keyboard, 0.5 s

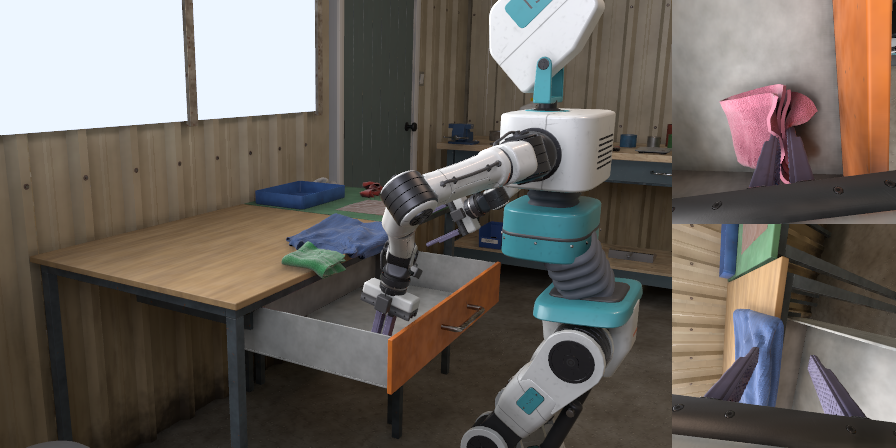R 280 471 2024, -74 50 46, 42 87 -26, 76. L 98 641 1477, -20 97 12, 83 23 -51, 10. Base. Camera 1303, 0 22 98, 100 0 0

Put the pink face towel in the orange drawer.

L> d2 s2 k1 l1 z15
